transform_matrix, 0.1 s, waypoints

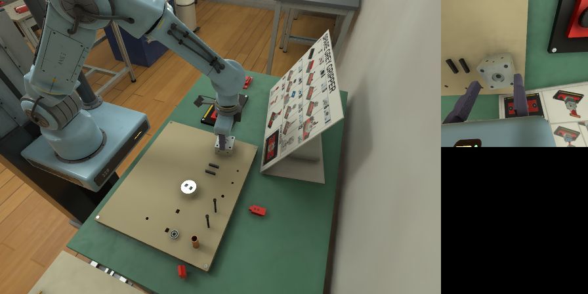R 523 179 58, 0 0 -100, -17 99 0, 61. Base. Camera 712 -303 602, -26 58 -77, 92 38 -2
matrix: -0.985 -0.170 -0.004 0.523 -0.170 0.985 0.000 0.179 0.004 0.001 -1.000 0.058; gripper: 0.061
base: 0.000 0.000 0.000

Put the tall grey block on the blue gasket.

matrix: -0.985 -0.171 -0.005 0.524 -0.171 0.985 0.000 0.177 0.005 0.001 -1.000 0.037
base: 0.000 -0.001 0.000
